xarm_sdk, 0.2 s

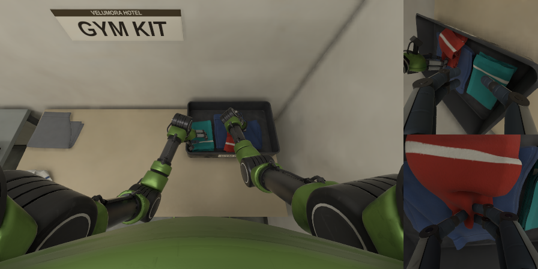R 576 -211 73, 13 0 -99, 0 100 0, 5, tips 0 -13 143, 12 10 144, -12 8 146. L 486 4 164, 16 -60 -79, -20 76 -62, 36, tips 0 27 146, 12 -26 146, -12 -26 147. Base. Head 0 64. Camera 96 0 1028, 44 0 -90, 0 -100 0
right.set_servo_cartesian([575.9, -210.7, 73.2, 180.0, 7.4, -180.0])
right.set_gripper_position(37)
right.move_thumb(0.0, -13.4, 142.9)
right.move_index(11.5, 10.2, 144.3)
right.move_middle(-11.5, 8.2, 146.2)
left.set_servo_cartesian([485.8, 4.2, 163.7, -141.9, 0.0, -165.1])
left.set_gripper_position(245)
left.move_thumb(0.0, 27.3, 145.5)
left.move_index(11.5, -26.2, 146.5)
left.move_middle(-11.5, -26.2, 146.5)
base.move(0.0, 0.0, 0.0)
head.move(-0.1, 64.0)

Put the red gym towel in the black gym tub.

right.set_servo_cartesian([583.3, -209.9, 82.7, 180.2, 10.3, -180.0])
right.set_gripper_position(0)
right.move_thumb(0.0, 12.2, 128.2)
right.move_index(11.5, -8.2, 135.0)
right.move_middle(-11.5, -15.9, 133.1)
left.set_servo_cartesian([485.8, 4.3, 163.6, -141.9, 0.0, -165.1])
left.set_gripper_position(244)
left.move_index(11.5, -26.3, 146.4)
left.move_middle(-11.5, -26.3, 146.4)
